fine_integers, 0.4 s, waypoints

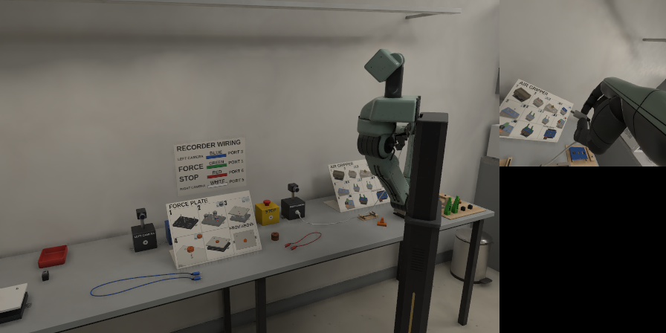R 49 -490 1273, 18 -47 -86, 37 -78 51, 1, tips 22 40 128, 25 67 130, 8 54 75, -14 51 68. Base. Camera -137 1479 1707, 45 -85 -28, -88 -47 -3
4930,-49014,127284,25550,5542,1032,94,2210,4047,12807,2458,6729,13040,835,5373,7526,-1353,5133,6779,0,0,0

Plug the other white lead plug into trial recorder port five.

15346,-42690,130602,25627,7934,6584,0,2336,4829,12485,2588,5992,12685,835,5375,7517,-1351,5137,6771,12,0,1
